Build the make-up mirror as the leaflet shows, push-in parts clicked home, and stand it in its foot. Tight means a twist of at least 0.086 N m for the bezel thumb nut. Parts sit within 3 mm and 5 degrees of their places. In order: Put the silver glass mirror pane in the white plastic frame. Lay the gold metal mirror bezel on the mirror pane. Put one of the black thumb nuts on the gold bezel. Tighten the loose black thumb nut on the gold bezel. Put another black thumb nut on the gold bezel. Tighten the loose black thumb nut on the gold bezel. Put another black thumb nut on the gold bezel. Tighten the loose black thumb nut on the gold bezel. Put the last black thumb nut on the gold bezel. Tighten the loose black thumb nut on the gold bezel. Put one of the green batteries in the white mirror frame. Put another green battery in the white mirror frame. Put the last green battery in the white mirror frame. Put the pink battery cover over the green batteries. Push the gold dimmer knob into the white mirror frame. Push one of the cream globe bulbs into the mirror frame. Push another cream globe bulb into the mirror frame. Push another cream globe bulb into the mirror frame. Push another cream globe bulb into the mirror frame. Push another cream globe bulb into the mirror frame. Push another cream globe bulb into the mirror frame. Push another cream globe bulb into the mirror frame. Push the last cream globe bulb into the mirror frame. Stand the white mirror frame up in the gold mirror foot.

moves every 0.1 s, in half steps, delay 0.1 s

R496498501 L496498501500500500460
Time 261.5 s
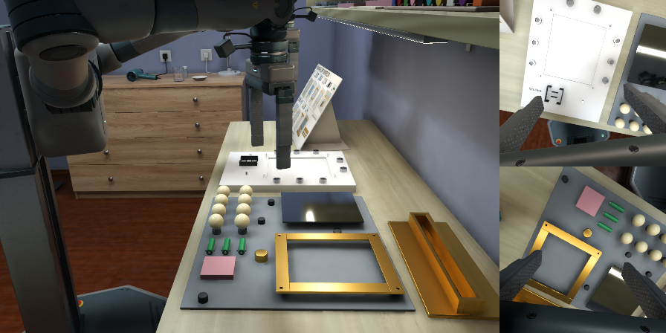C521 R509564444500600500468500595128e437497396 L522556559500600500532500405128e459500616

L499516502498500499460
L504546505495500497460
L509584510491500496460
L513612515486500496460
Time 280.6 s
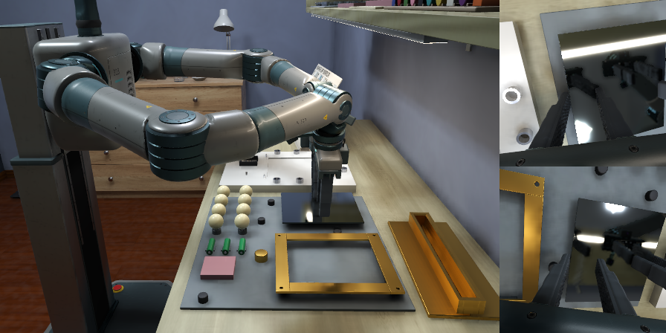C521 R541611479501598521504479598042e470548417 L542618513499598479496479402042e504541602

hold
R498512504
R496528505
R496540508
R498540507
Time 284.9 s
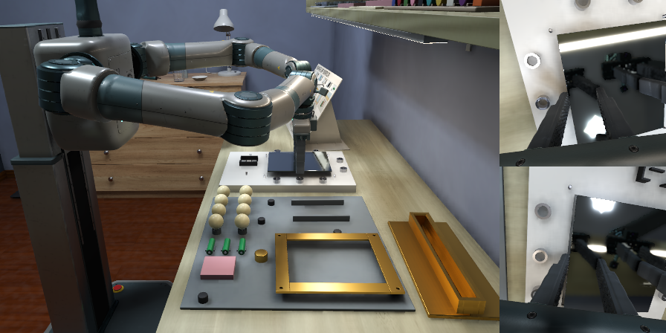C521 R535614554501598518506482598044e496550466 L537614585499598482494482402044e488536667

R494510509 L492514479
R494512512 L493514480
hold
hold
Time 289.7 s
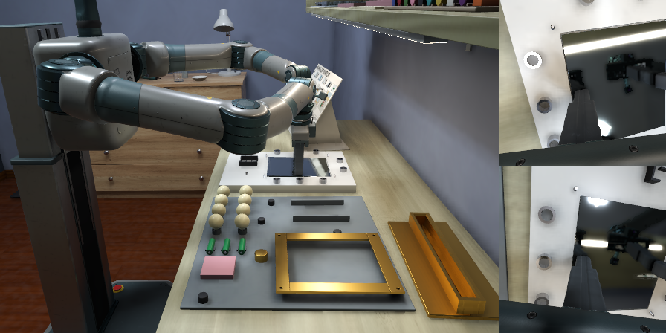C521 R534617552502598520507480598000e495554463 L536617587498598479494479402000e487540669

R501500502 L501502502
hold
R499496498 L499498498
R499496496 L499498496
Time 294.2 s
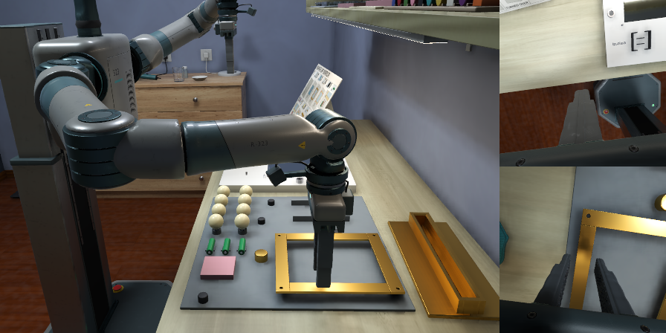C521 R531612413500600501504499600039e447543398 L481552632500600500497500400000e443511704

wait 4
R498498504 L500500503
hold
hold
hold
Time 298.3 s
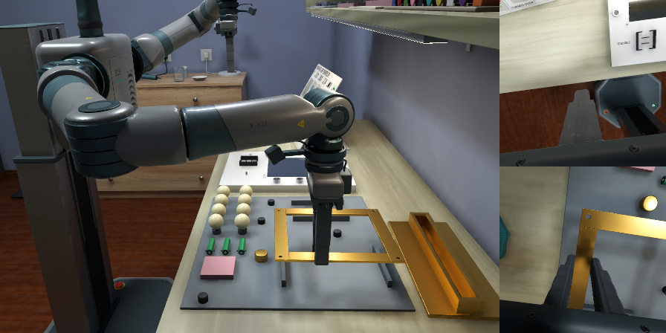C521 R530604419500600500504500600025e447539403 L481552638500600501496501400000e443511709

B499559499
B499564499
B499564499
B499562499
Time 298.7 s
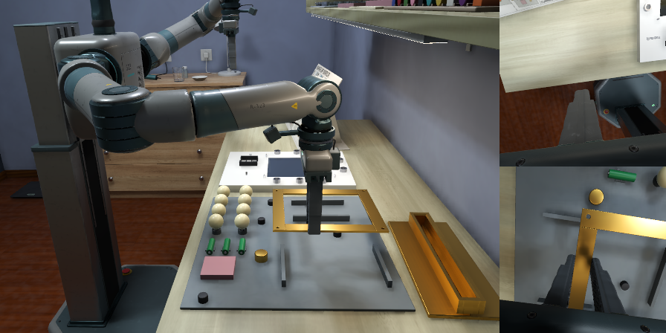C521 R531603446500600500504500600025e446539426 L482552664500600500496500400000e444511733

B499558499
B499550499
B499539499
B499527499
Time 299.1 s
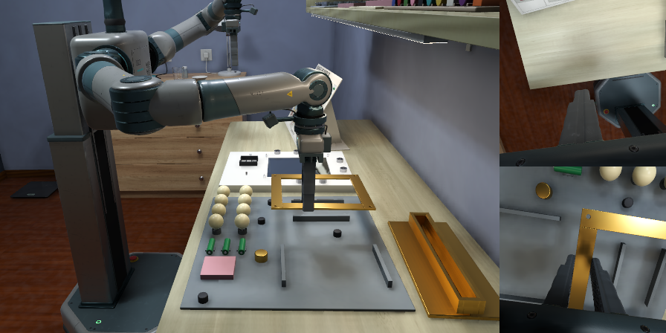C521 R530603469500600499504501600025e446539451 L482552688500600499496499400000e445511757

B500514500
hold
hold
hold
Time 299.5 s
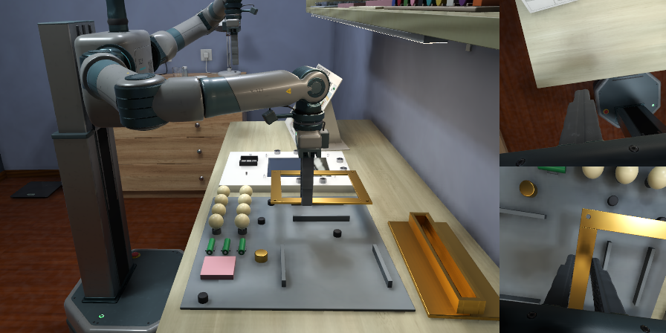C521 R531604473500600500504500600025e446539458 L483552692500600500496500400000e446511764

hold
R499492506502500499500
R498494504
hold
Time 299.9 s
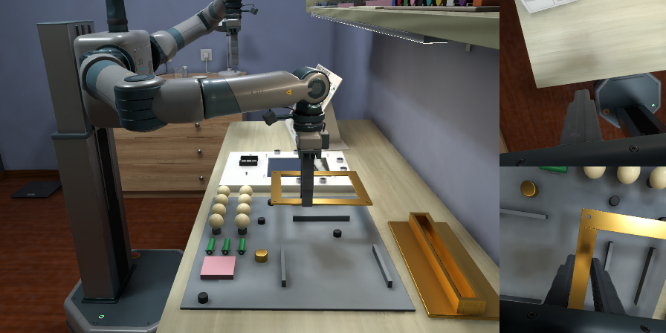C521 R531603473500600500504500600025e446539458 L483552692500600500496500400000e446511764

hold
hold
hold
hold
R496496531
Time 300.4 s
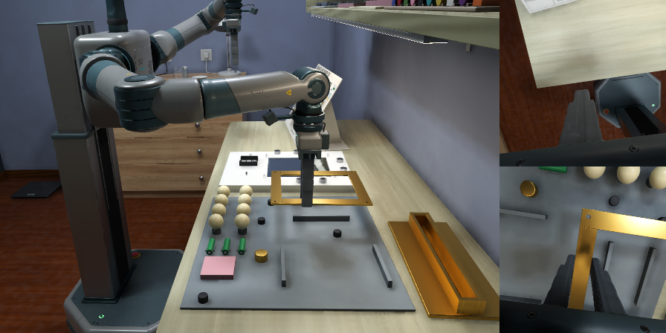C521 R531604473500600500504500600025e446539458 L483552692500600500496500400000e446511764

R493496560
R491496597
R489496618
R490496633
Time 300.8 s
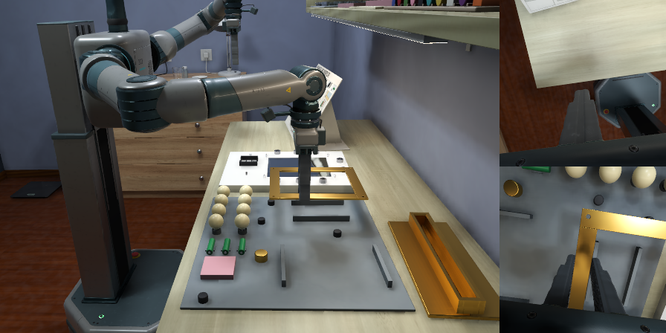C521 R530604483500600500504500600025e447539458 L483552692500600500496500400000e446511764

R490496638503500500500e547500529
R490496638e550500533
R490494638e552498536
R487496638
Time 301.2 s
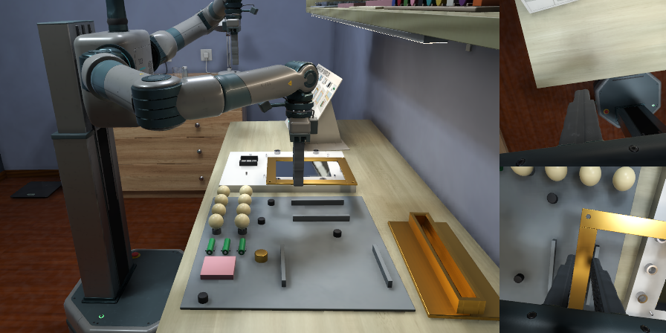C521 R528604505500600499505501600025e453540462 L483552692500600500496500400000e446511764

R487496638
R487496638503502500500
R488498637
R490510633e568506564
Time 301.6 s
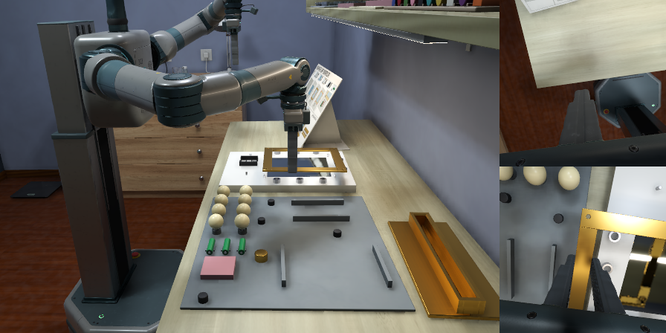C521 R527604527500600499505501600025e462540469 L483552692500600500496500400000e446511764

R492526622
R492542589
R494550552
R496540521
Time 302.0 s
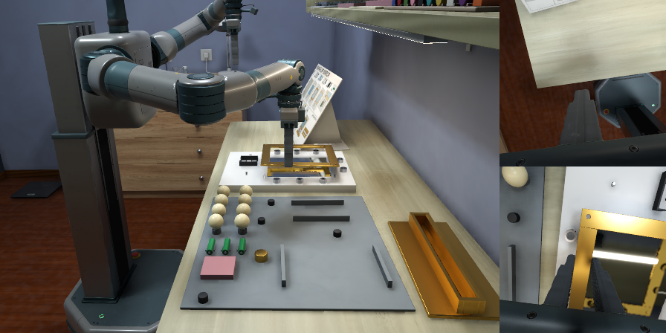C521 R525608546499600499506501600025e472542479 L483552692500600500496500400000e446512764

R496522505503500498500
hold
hold
hold
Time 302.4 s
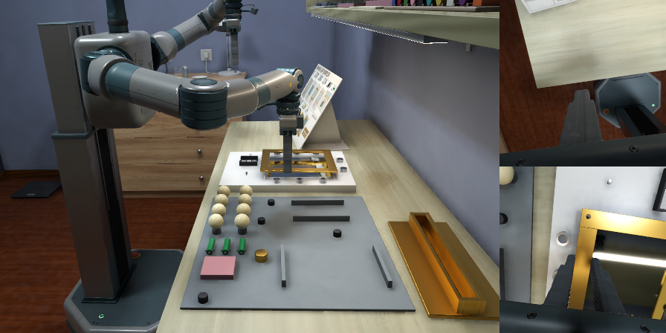C521 R525613547500600500506500600025e473545480 L483552692500600500496500400000e446512764

hold
R500498500
R500504500
R502508499
R500510500
R500512500
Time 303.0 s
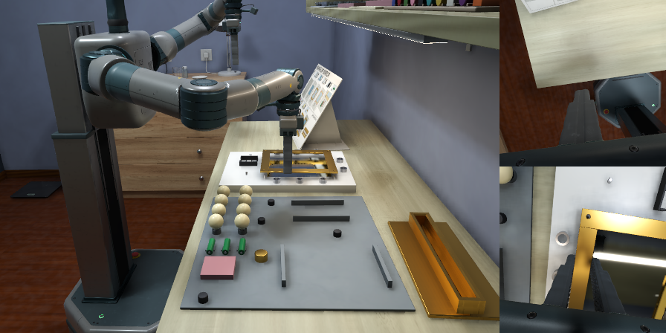C521 R525614548500600500506500600025e473546480 L483552692500600500496500400000e446512764

R500512500
R499512498
R497510500
R497510500
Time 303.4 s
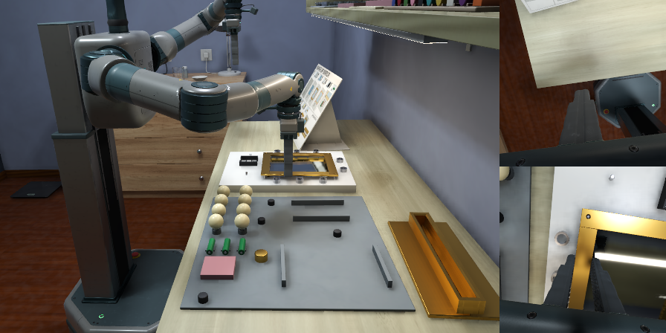C521 R526616547500600500506500600025e473547480 L483552692500600500496500400000e446512764

hold
hold
R497500500
hold
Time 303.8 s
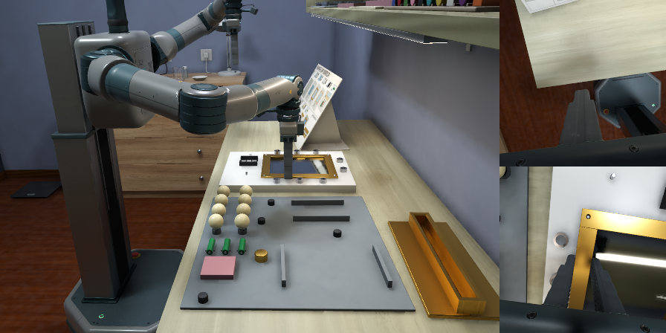C521 R526618547500600501506499600025e473548480 L483552692500600500496500400000e446512764

hold
R499498498498500501500
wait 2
R497498500498500501510
R497498500498500501508
hold
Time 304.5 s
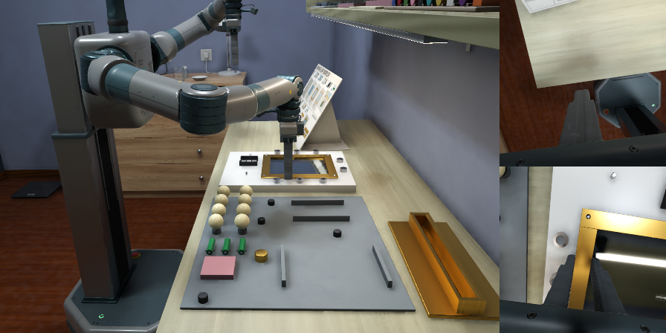C521 R526618547501600501506499600034e473548480 L483552692500600500496500400000e446512764

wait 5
R499500498
hold
hold
R495470494
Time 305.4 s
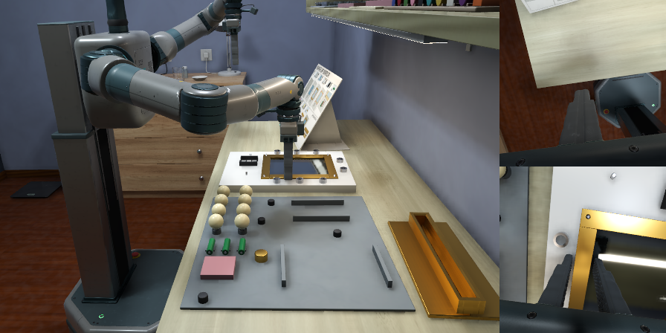C521 R526618547500600500506500600033e473548480 L483552692500600500496500400000e446512764

R493444488500498500497
R485432466500482500500
R473444445500462500500
R463466415500444500500
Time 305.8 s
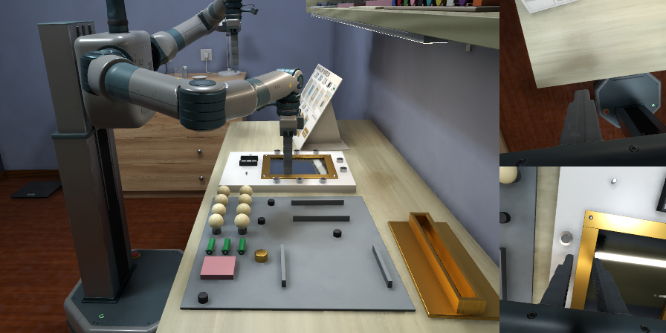C521 R525612546500600500503500600030e472545479 L483552692500600500496500400000e446512764

R455484394500432500500e425482431
R449494380500424500500
R448498379500422500500
R452506393500426500500
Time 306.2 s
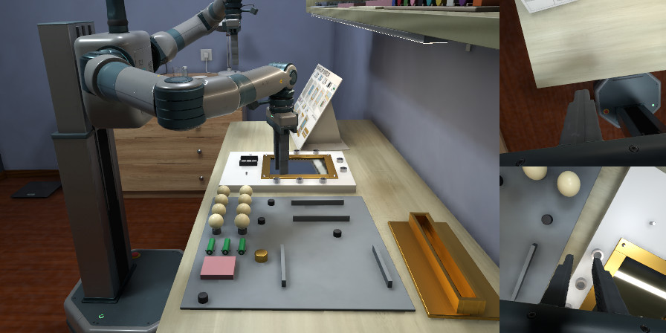C521 R519608530500600500469500595030e461542467 L483552692500600500496500400000e446512764

R459518410498436501500
R471536439498456501500
R483550460
R490542480
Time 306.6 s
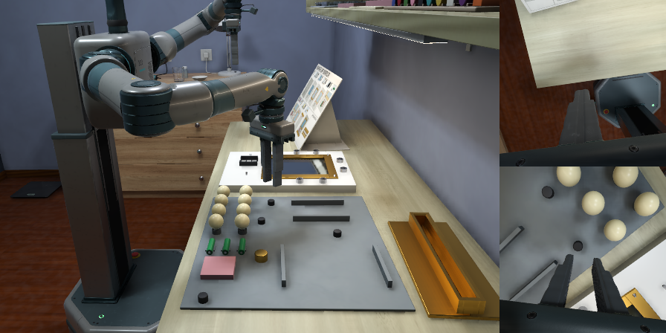C521 R512610514500600500436500577030e447542459 L482552692500600500496500400000e446512764

hold
hold
hold
hold
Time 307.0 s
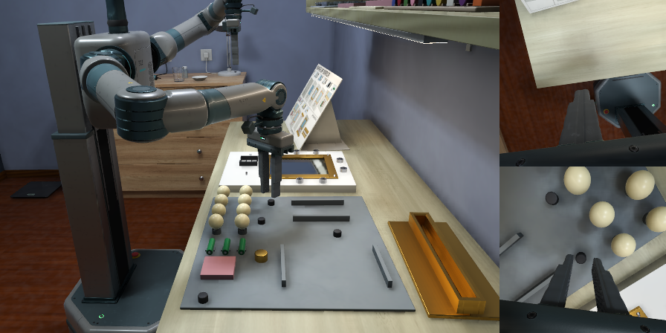C521 R511616512500600500433500575030e445544457 L483552692500600500496500400000e446512764

hold
hold
hold
R500498503
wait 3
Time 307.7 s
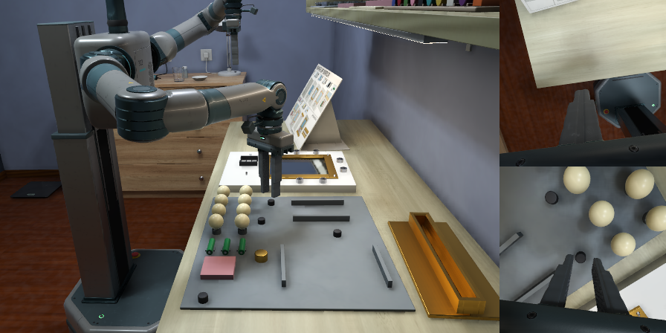C521 R511616512500600500433500575030e446545458 L483552692500600500496500400000e446512764

hold
R499512496
R501526492
R501536492
R499536496
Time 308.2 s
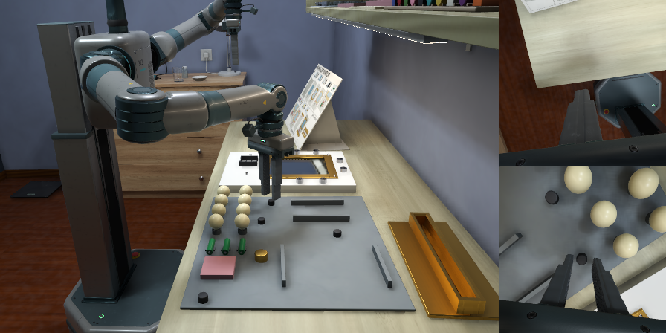C521 R512618511500600500433500575030e445545458 L483552692500600500496500400000e446512764

R499526498
hold
hold
hold
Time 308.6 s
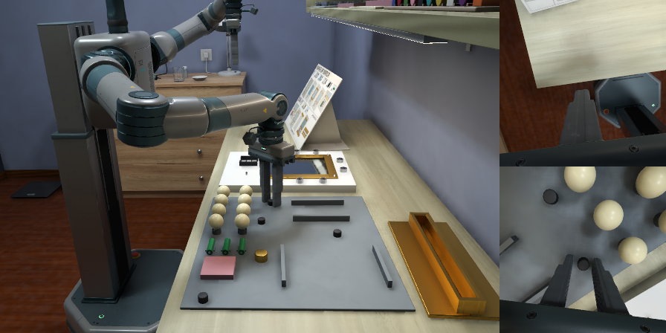C521 R512622511500600500433500575030e445547458 L483552692500600500496500400000e446512764

R498498501500500500479
hold
hold
R497498500
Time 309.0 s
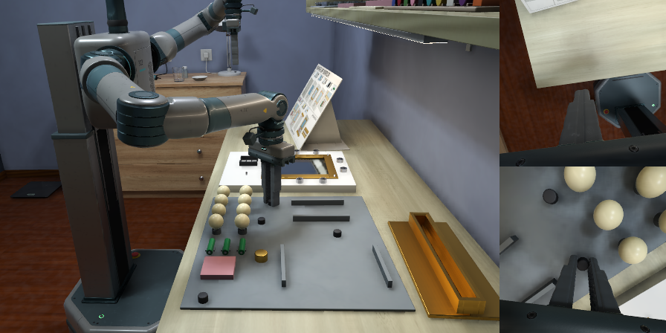C521 R512622511500600500433500575018e445547458 L483552692500600500496500400000e446512764

hold
R497498500
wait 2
R498468501e503482500
R500436503500498500500
R508406514500490500500
R519398531500476500500
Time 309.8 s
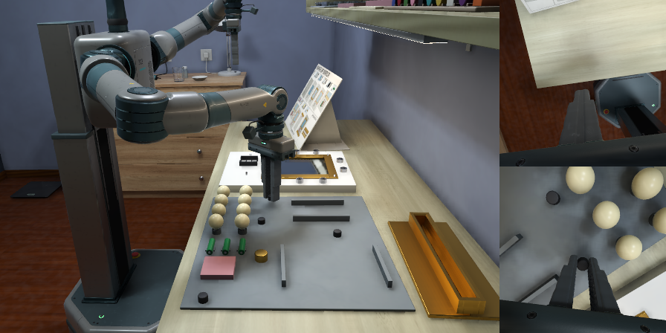C521 R512617511500600500433500574018e445545458 L483552692500600500496500400000e446511764

R537420562500444500500
R554452587500412500500
R567480608500392500500e603494573
R574492617500384500500e606498583
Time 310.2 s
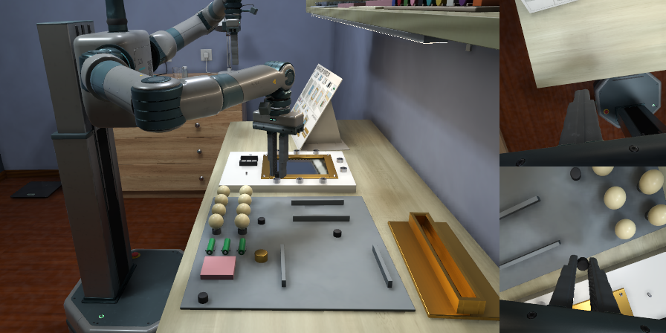C521 R518605521500600500412500548018e453541462 L483552692500600500496500400000e446511764

R575496619500382500500e605498591
R576498620502382499500e603496600
R575500619502382499500
R576498620500382497500
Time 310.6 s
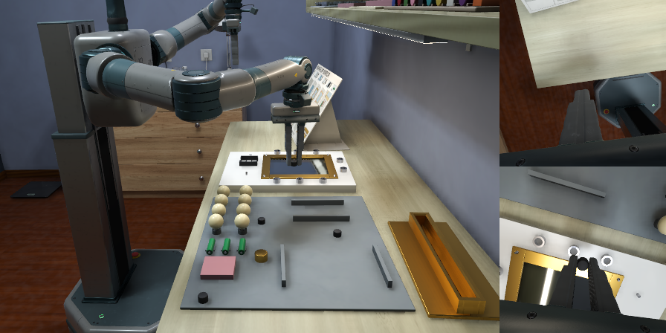C521 R531605541499600500401499484018e471540477 L483552692500600500496500400000e446511764

R576494620500382497500
R575496619500382497500
R575498619502382499500e572496624
R575498619502382499500e566492630
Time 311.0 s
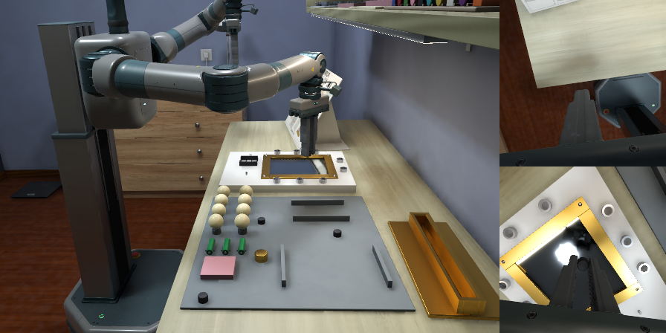C521 R543604560499600500433499426018e485540495 L483552692500600500496500400000e446512764

R575500619502382499500
R574502617500384497500
R569510608502388496500
R561522594502398496500
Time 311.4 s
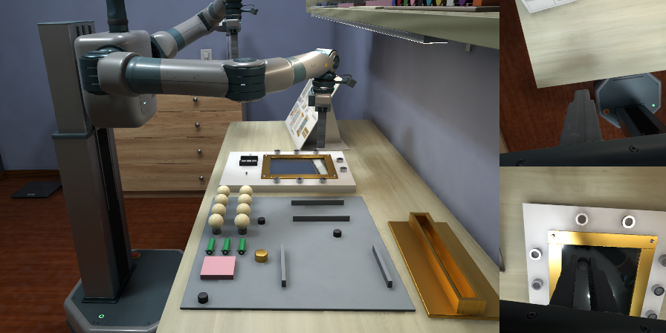C521 R556605580499600500493499400018e495539517 L483552692500600500496500400000e446511764

R542542566500428497500
R525554539
R511544514500486497500
R502524503
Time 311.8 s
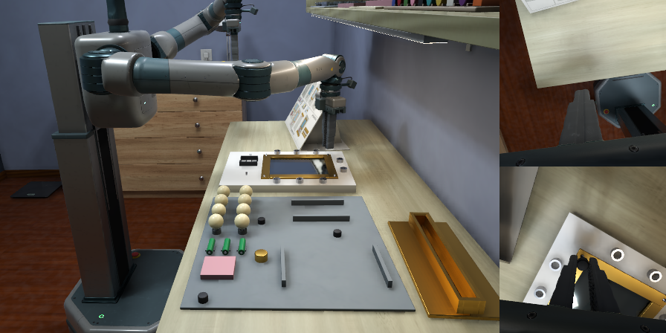C521 R563611591499600499531499405018e499542534 L483552693500600500496500400000e446511764

hold
hold
hold
hold
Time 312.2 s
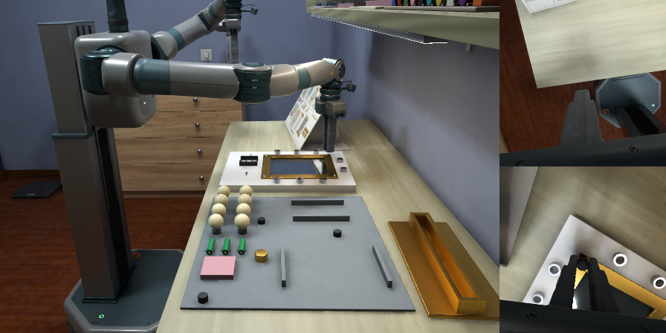C521 R563613592500600500532500405018e499544534 L483552692500600500496500400000e446511764

hold
hold
R496498495
hold
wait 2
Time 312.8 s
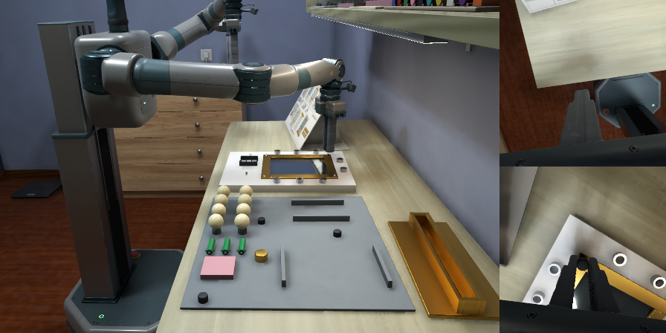C521 R563613592500600500532500405018e499544534 L483552692500600500496500400000e446511764

hold
R498500497
R498504497
R498510497
R497512500
R497510500
